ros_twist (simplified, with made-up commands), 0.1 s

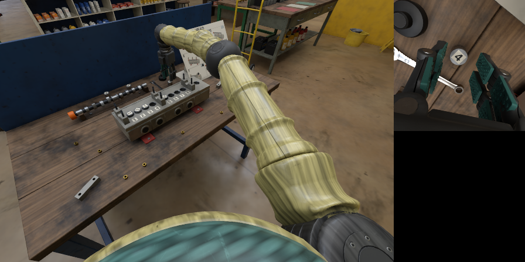R 1054 -232 63, 1 -1 -100, -82 -58 0, 45. Base. Camera 124 -31 571, 63 -26 -73, -38 -92 0

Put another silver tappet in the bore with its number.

twist: {linear: {x: -0.005, y: 0.006, z: -0.038}, angular: {x: 0.00, y: 0.00, z: 0.00}}
gripper: {position: 0.045}
cmd_vel: {linear: {x: 0.000, y: 0.000}, angular: {z: 0.00}}
